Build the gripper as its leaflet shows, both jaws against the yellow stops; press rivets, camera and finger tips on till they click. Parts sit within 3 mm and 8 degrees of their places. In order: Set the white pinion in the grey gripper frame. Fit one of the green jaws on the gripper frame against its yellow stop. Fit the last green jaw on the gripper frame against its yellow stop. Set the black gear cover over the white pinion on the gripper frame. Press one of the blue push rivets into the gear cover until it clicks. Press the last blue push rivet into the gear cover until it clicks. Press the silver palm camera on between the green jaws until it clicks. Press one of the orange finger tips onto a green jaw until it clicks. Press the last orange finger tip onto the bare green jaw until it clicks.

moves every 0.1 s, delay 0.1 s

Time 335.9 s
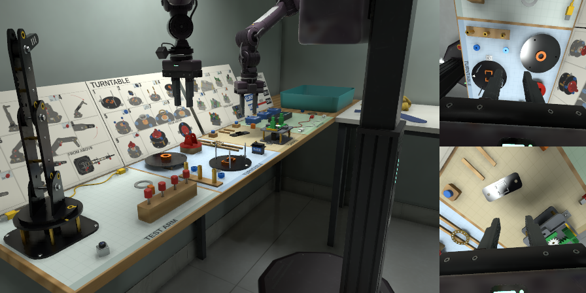C518 R525569595500600500593500537041e572459636 L472542498500600500416500554034e494449432

R487505514500483500500
R488510514500484500500
R490518512500487501500
R494521508500491501500
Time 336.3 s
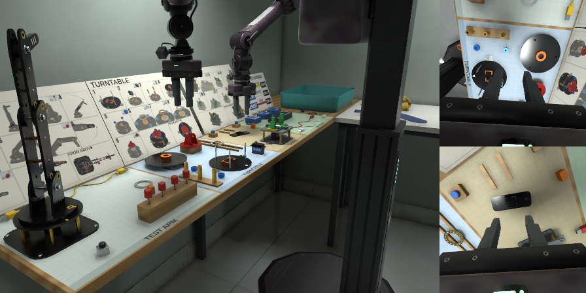C518 R519576601500600500581500559041e569459634 L472542498500600500416500554034e494448432

R498519504
R501512501500499500500e498512497
R502505500
hold
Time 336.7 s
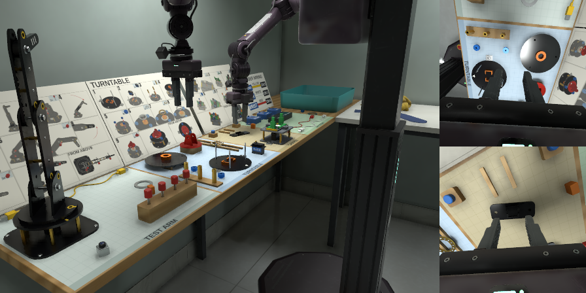C518 R518580602500600500579500561041e568464633 L472542498500600500416500554034e494449432

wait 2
R501499500
R501503500
R502509499
R502515499
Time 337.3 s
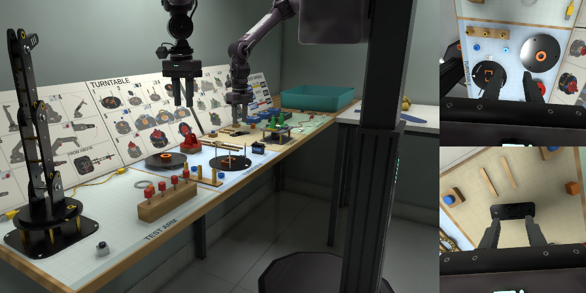C518 R518581601500600500579500561041e567465632 L472542498500600500416500554034e494449432

R501519500
R501519500
R501515500
R502509500e501511498
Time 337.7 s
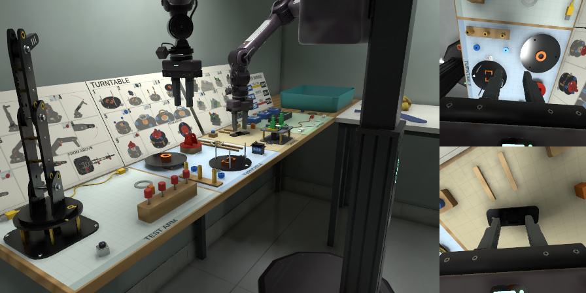C518 R519590601500600500579500561041e566470630 L472542498500600500416500554034e494449432

R502503500
hold
hold
hold
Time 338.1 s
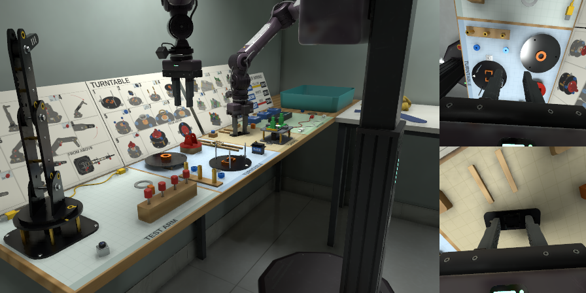C518 R519591601500600500579500561041e567472630 L472542498500600500416500554034e494449432

R501500501500500501460
hold
R501499500
hold
R501499500
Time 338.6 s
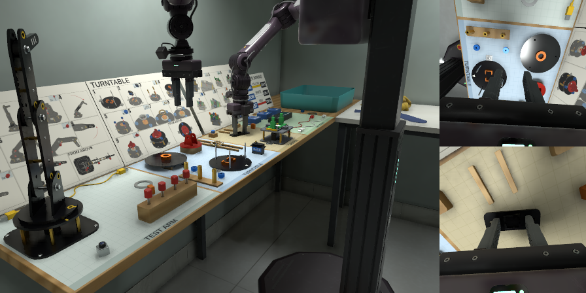C518 R519591601499600500579501561040e567472630 L472542498500600500416500554034e494449432

hold
hold
hold
R501495500
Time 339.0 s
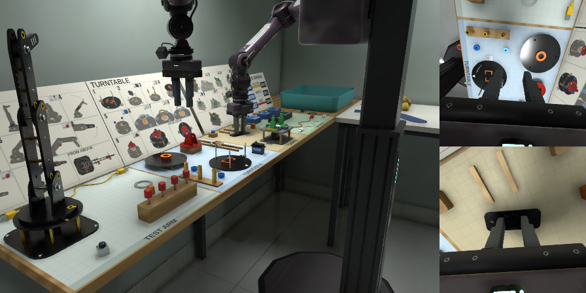C518 R519591601499600500579501561026e567472630 L472542498500600500416500554034e494449432

R501486500
R503473499500502500500
R505462498500504499500
R509460496500508499500
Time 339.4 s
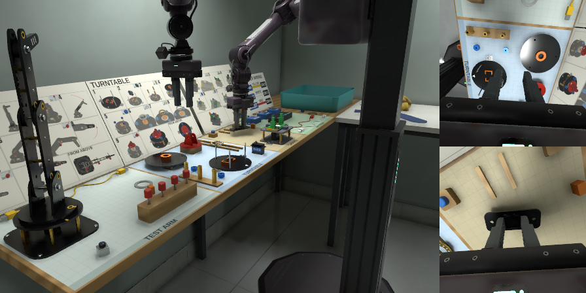C518 R519580601499600500581500558026e569466634 L472542498500600500416501554034e494449432

R515467492500513500500
R518476490500516500500
R519483489500517500500e507493505
R519488489500517500500e506495504
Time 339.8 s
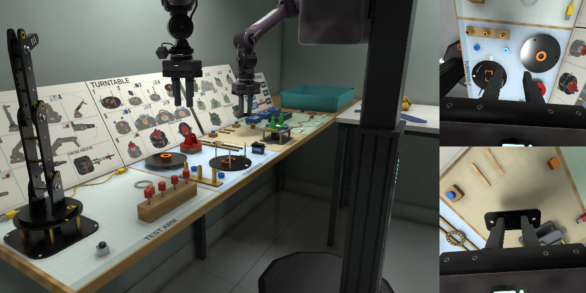C518 R526569597499600500592501538026e575461638 L473542498500600500416500554034e494449432

R519493489500517499500e508502505
R519495489500518499500e506505503
R520495488500518500500e507503504
R520495489500518500500
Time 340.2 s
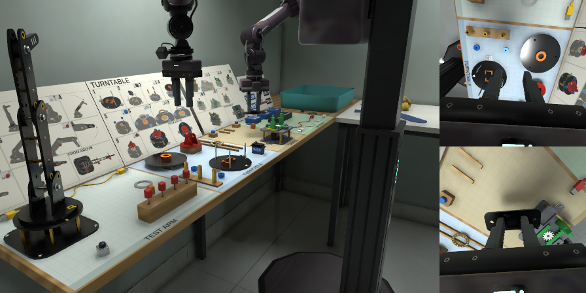C518 R534566592500600501599500511026e578462640 L472542498500600500416501554034e494449432

R520496489499518500500
R519496489499517500500
R519496488500517500500
R520496488500518500500
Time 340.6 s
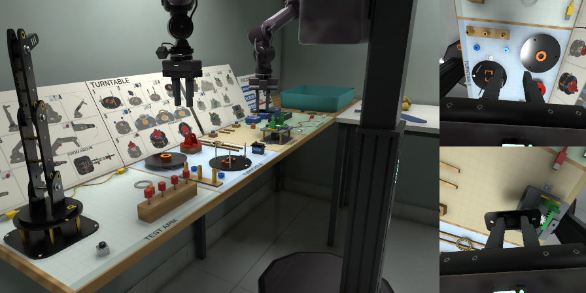C518 R544564586500600500598500480026e581464641 L472542498500600500416500554034e494449432

R519496489500518500500
R519498489500517500500
R519501489500517500500
R517510491500515500500e499509497
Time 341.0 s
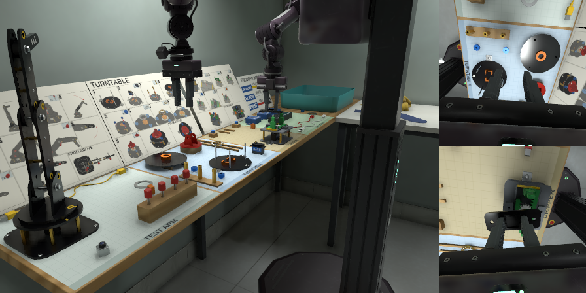C518 R551563582499600500591501458026e583467642 L472542498500600500416500554034e494449432

R514522492500512499500e498513498
R509525495500508500500
R504521498
R502514500
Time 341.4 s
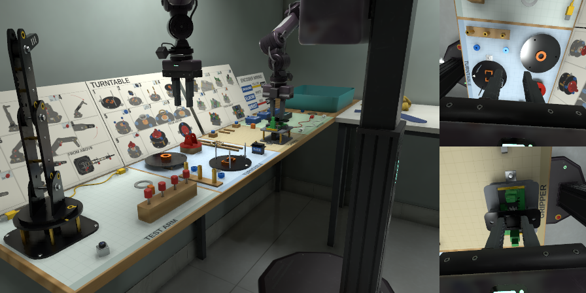C518 R554573579500600501584500446026e583473640 L472542498500600500416500554034e494449432

hold
hold
hold
R501501501
R501502501
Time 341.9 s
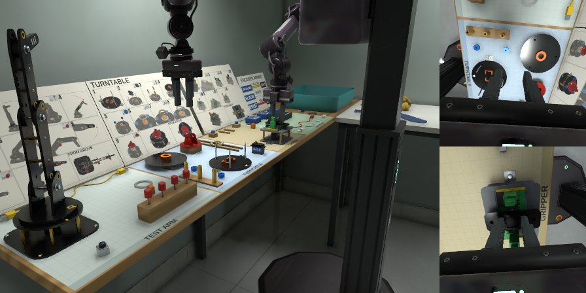C518 R554575579500600501585500447026e583474640 L472542498500600500416500554034e494449432

R501502500
R501502500
hold
hold
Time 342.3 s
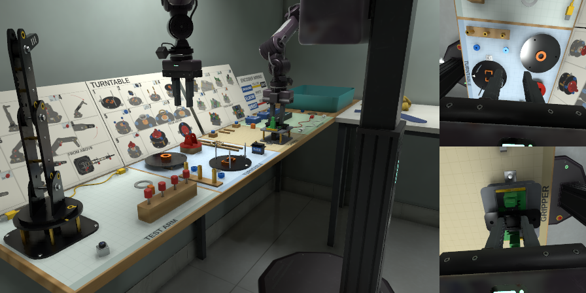C518 R554576579500600501585500447026e583474640 L472542498500600500416500554034e494449432

hold
hold
R501500500499500500510
R501500500499500500509
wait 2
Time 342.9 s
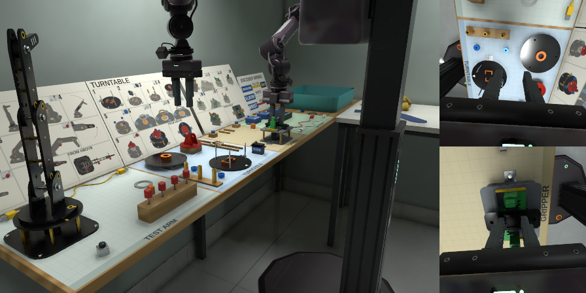C518 R554576579500600500585500447026e583474640 L472542498500600500416500554034e494449432

hold
hold
R502498501
R502491501
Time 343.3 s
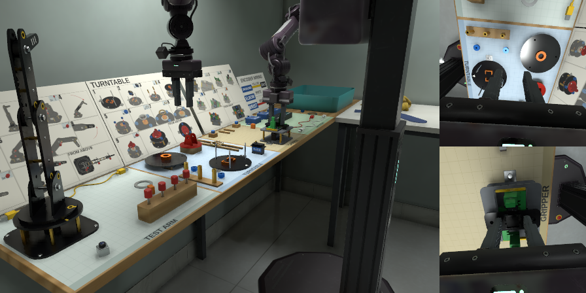C518 R554576579500600500585500447035e584474640 L472542498500600500416500554034e494449432

R500483500
R494474501
R486470503
R472481507e487485497
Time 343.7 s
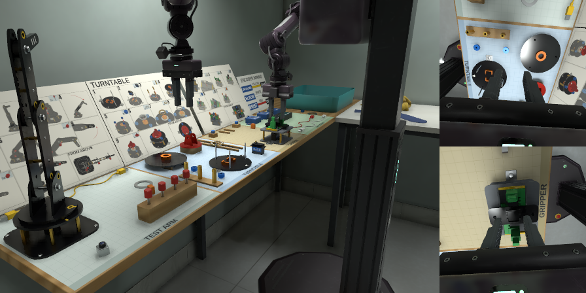C518 R552567580500600500585500447035e583469641 L472542498500600500416500554034e494449432

R459497509
R454504510
R454505510
R455505510
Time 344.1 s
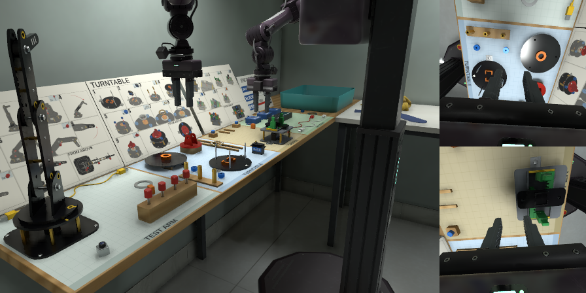C518 R531566584500600500585499447035e574467637 L472542498500600500416501554034e494449433

R455505510500501501500
R455505511e475500481
R455505511e474499479
R454504511e475501477
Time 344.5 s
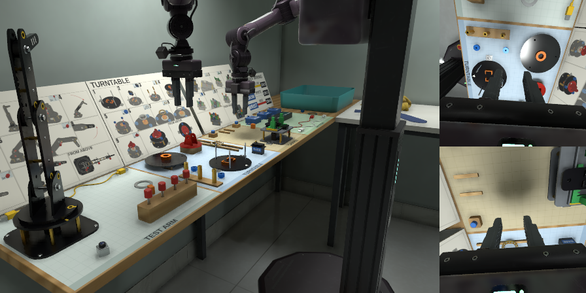C518 R513568588500600500584500446035e564467629 L472542498500600500416500554034e494449432

R455505510e474505473
R460509509e474507470
R469512508
R482513505
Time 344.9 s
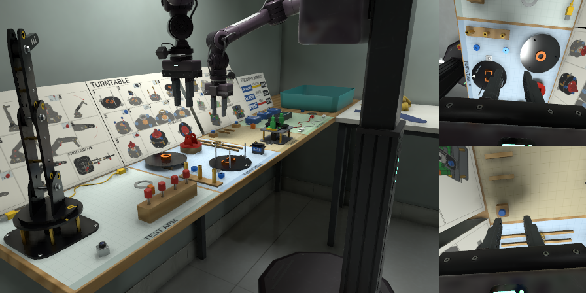C518 R493572592501600500584499446035e554470617 L472542498500600500416500554034e494449432

R495513502
R502508501
hold
hold
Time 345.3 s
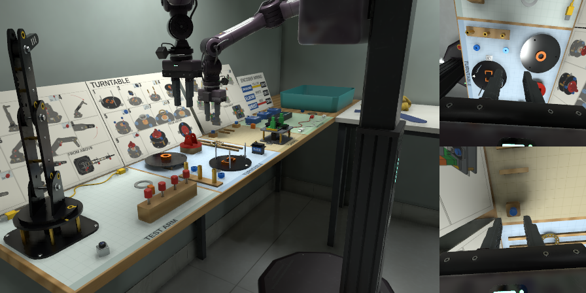C518 R490576593500600500584500446035e553472614 L472542498500600500416500554034e494449432

hold
R501506499
R502513499501500500500
R502518499
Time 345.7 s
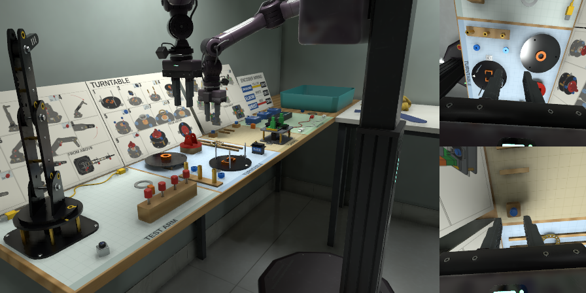C518 R490579593500600500584500446035e552474613 L472542498500600500416500554034e494449432

R502520500
R502518500
R502512500
R502505500
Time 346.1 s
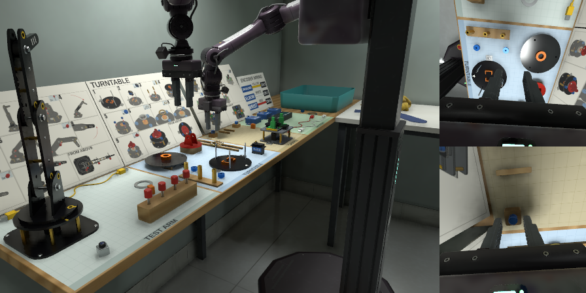C518 R490587592500600501584500446035e552479609 L472542498500600500416500554034e494449432

hold
hold
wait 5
R503499501500500500465
hold
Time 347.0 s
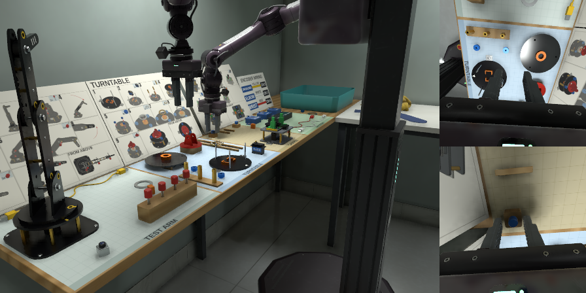C518 R490588593500600501584500446035e552479609 L472542498500600500416500554034e494449432

R502499500
hold
hold
hold
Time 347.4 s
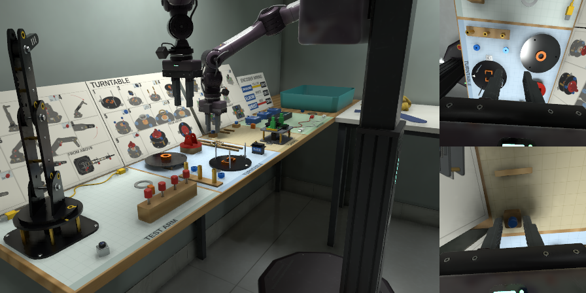C518 R490588593500600501584500446020e552479609 L472542498500600500416500554034e494449432

hold
hold
R501494500
R501485500
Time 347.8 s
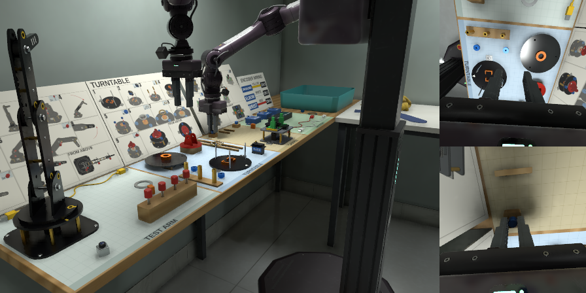C518 R490587593500600501584500446015e552478610 L472542498500600500416500554034e494449432

R504473500
R508462499
R516459497e509477522
R529464493e514478525
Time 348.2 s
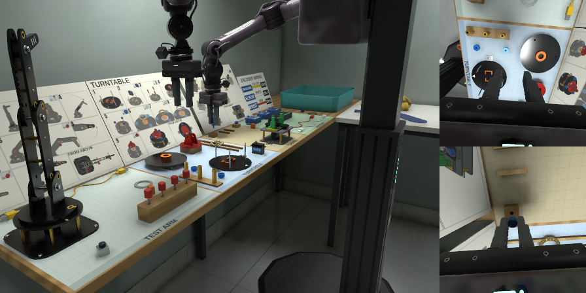C518 R492574592499600501584501446015e555470618 L472542498500600500416501554034e494449432

R540474490e519485526
R548485488
R551492487
R552494487
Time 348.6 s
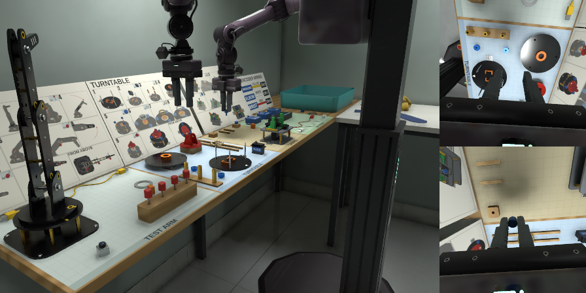C518 R510564588499600501584501446015e565466630 L472542498500600500416501554034e494449432

R552495487
R552495487e520500514
R552495487e515490512
R552494487e511488508
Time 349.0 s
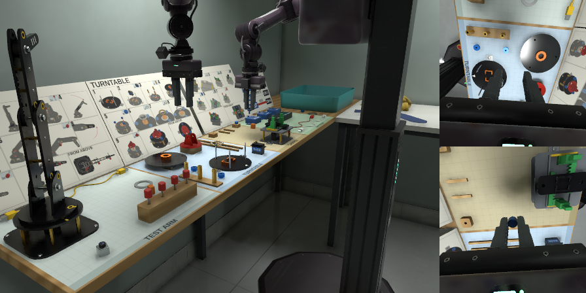C518 R536561581499600501584501446015e574464637 L472542498500600500416500554034e494449432

R552495487e512494508
R552496487
R545504489
R533519492
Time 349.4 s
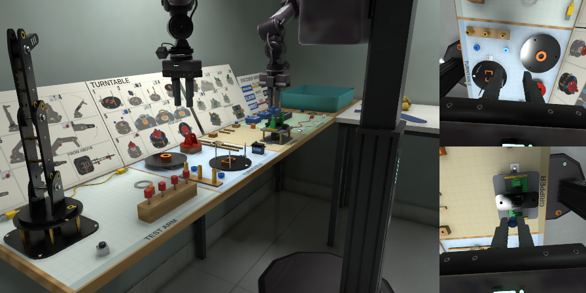C518 R557561576500600501584501446015e580465640 L472542498500600500416500554034e494449432

R519526495
R508523498e505519497
R502514500
R501506501
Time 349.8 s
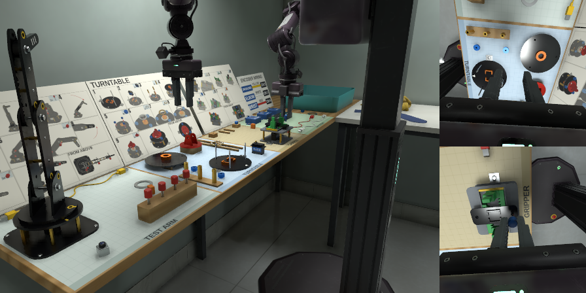C518 R562570575500600501584500446015e581472640 L472542498500600500416500554034e494449433

hold
hold
hold
R501499500
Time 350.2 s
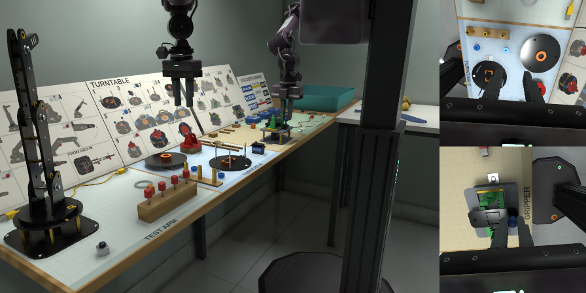C518 R562571575500600501584500446015e582472640 L472542498500600500416500554034e494449432

hold
R501501500
R501503500
R501503500
R501503500
R501503500
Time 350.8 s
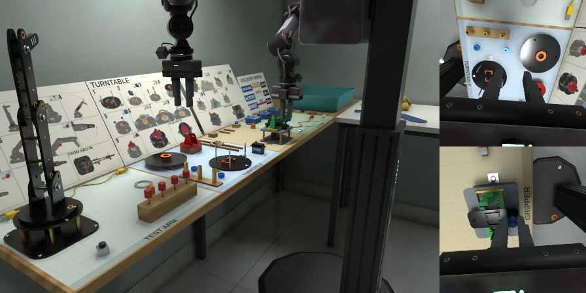C518 R562572575500600501584500446015e582473639 L472542498500600500416500554034e494449433

R501503500
R502503500
R502503500
hold
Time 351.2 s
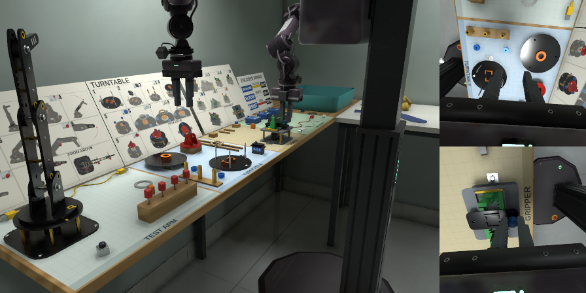C518 R562573575500600501584500446015e582474639 L472542498500600500416500554034e494449433

hold
R501504500
R501507500
R502509500
R502511501
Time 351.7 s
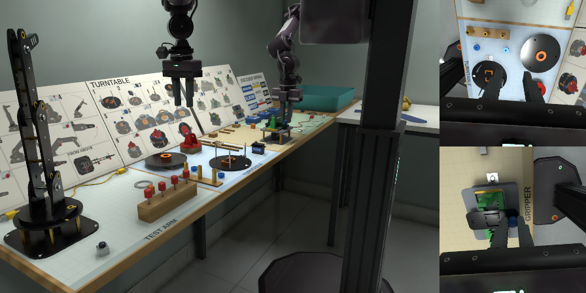C518 R562574574500600501584501446015e582474639 L473542498500600500416500554034e494449433

R502511501
R502509500
hold
hold
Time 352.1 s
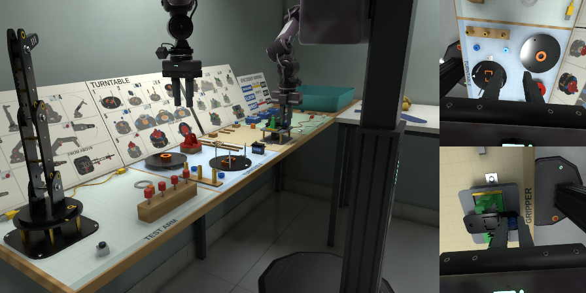C518 R562576575500600501584500446015e582475639 L472542498500600500416501554034e494449433

hold
hold
R502501500
R501500500
R501498500
R501497500
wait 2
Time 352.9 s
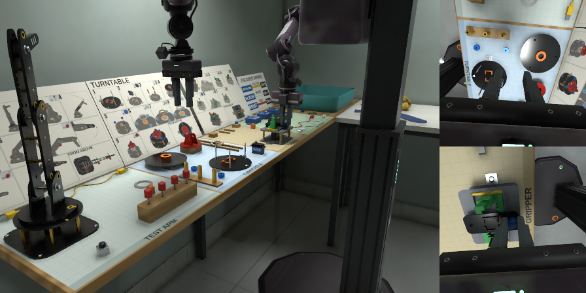C518 R562576575500600501584500446015e582475639 L472542498500600500416500554034e494449432

R501498500500500500510
R501499500500500500508
R501500500
hold
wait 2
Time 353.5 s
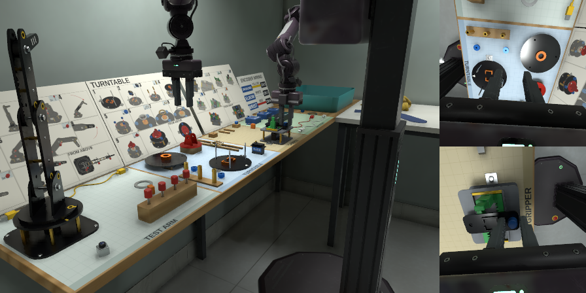C518 R562576575500600501584500446023e582476639 L472542498500600500416500554034e494449432

hold
hold
R502490500
R501479502
R495472509
